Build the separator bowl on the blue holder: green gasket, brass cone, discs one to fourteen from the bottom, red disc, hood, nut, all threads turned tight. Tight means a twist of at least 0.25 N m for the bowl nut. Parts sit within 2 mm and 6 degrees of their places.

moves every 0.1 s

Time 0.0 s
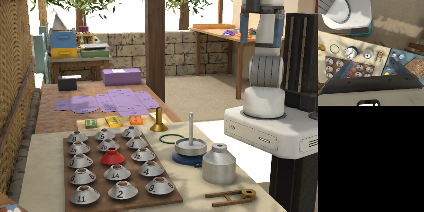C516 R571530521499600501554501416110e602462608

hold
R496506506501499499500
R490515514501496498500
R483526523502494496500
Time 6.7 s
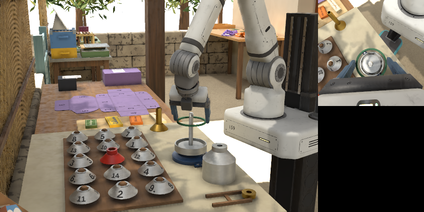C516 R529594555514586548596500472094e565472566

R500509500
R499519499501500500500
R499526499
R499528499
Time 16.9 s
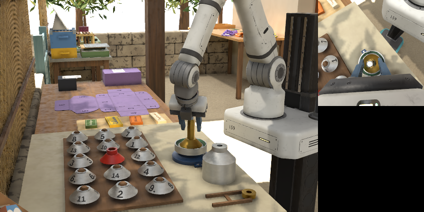C516 R528602555514587548596500472042e561475563

R500485500
R499470500500500500540
R496457502499500500540
R489455505500501500540
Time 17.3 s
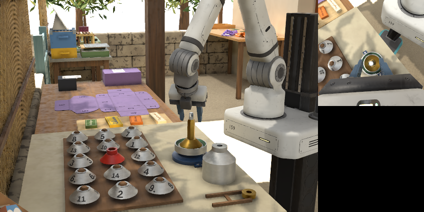C516 R528591555514587547596500472052e567471568

R472470511500503500537
R457491516500504500500
R451511517501504499500
R454523517501504500500
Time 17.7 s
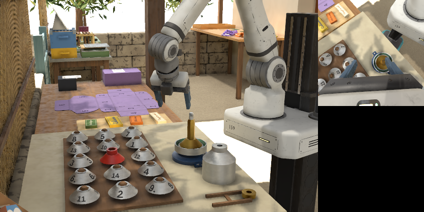C516 R512585561517587547594500467088e561472572

R458531516500504500500
R459536515500504500500
R460538514500504500500
R461537514500503501500
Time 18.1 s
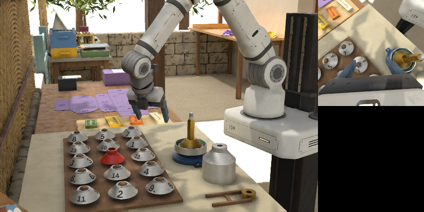C516 R495599568520587546592499461089e543482569

R466533513500503501500
R472529511
R483523506500501501500
R494516502
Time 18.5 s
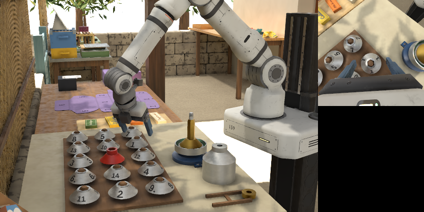C516 R483611572521587545591499458089e531493569

R500508500
hold
hold
hold
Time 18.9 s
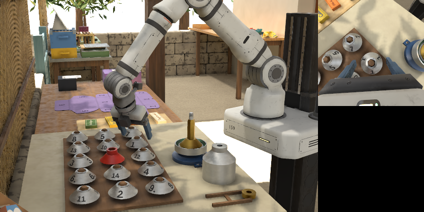C516 R483613572521587545591500458089e530494569

R501510500500499500500
R501520500500498500500
R500521500
R500514500
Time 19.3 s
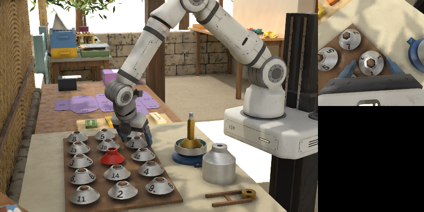C516 R483620572520587545591500460089e527497567

R500507500
R500503500
hold
R501500500500500500477
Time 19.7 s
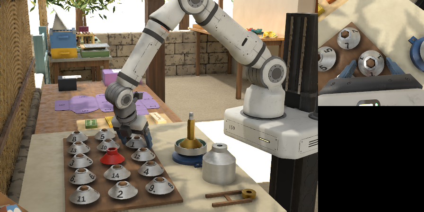C516 R483622572520587545591500460089e526498567

R500499500
hold
hold
hold
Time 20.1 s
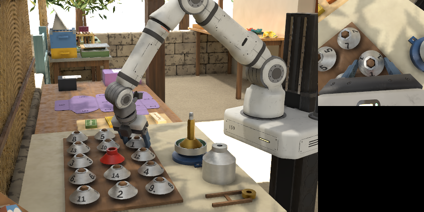C516 R483621572520587545591500460076e526498567

hold
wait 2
R501487500
R504474499
R513464495500499500500
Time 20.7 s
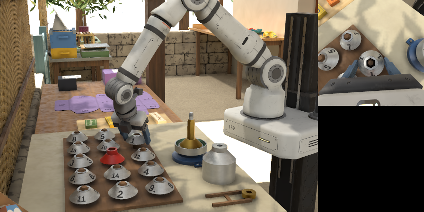C516 R484616572520587545592500460076e529495568

R523461492501498500500
R531461489500497500500
R536464487500497499500
R537466486500498499500
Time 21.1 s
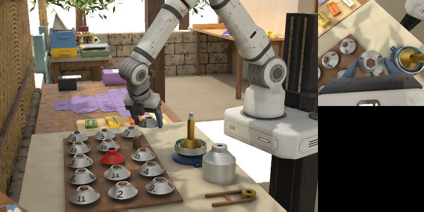C516 R496600567518587546593500463076e543482569

R537466486500498499500
R537466486500497500500
R538468486500497500500
R541478485500497499500
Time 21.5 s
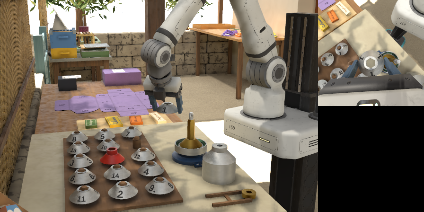C516 R511586561515587547595501467076e560472571

R543491484500497499500
R538503486500498499500
R529511489500498499500
R515514494
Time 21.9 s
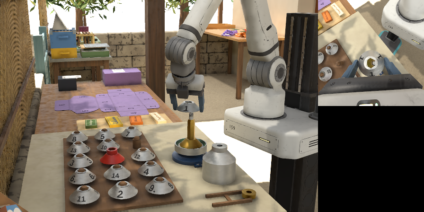C516 R527586555514587548596500471076e569469570

R505512498
R500507500
hold
R500500500
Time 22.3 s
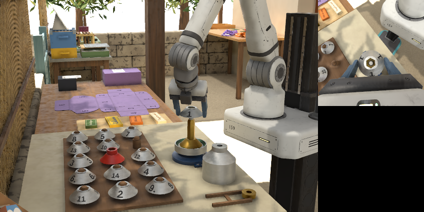C516 R528589555515587547596499471076e567470569

hold
R500502500
R500510500
R500520500
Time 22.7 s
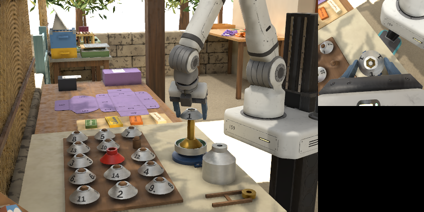C516 R528592555515587547596500471076e566471568

R500522500
R500521500
R500519500
R500520500
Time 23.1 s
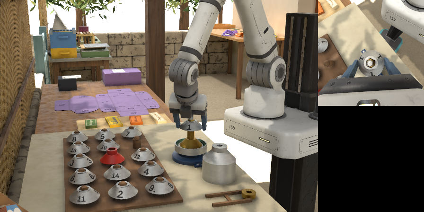C516 R528601555515587547596499471076e561474563

R500524500
R500527500
R500523500
R500514500500500501513
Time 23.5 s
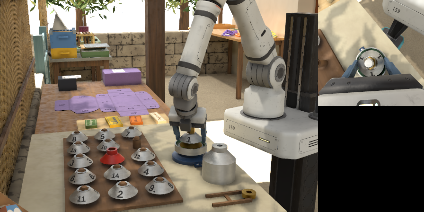C516 R528611555515587548596499471076e555479558

R500506500
hold
R500500500
hold
hold
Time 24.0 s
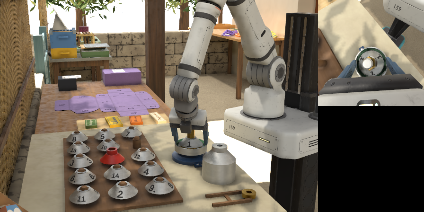C516 R528612555514587548596500472089e555480557

R496490494
R490483486500499500500
R480487472500498500500
R472496461500497500500
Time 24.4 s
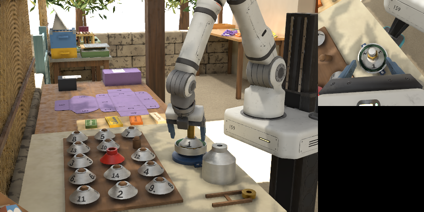C516 R524607549513587548596500473089e555480556

R467502455500497499500
R467502454500497500500
R468502455500497500500
R468502454500496500500
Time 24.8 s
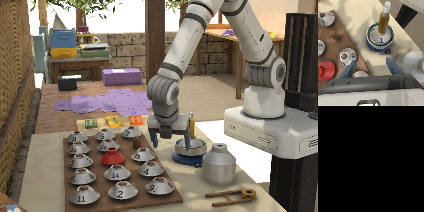C516 R510608529512587549597500477089e549490546

R467502454500496500500
R467502455499497500500
R468502455499497500500
R468502454500497501500
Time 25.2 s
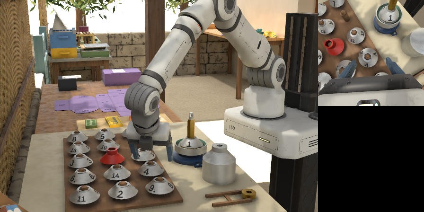C516 R496609510510587549598499482089e542504536

R467503454500496501500
R467503456
R470503461500497500500
R476503467500497500500
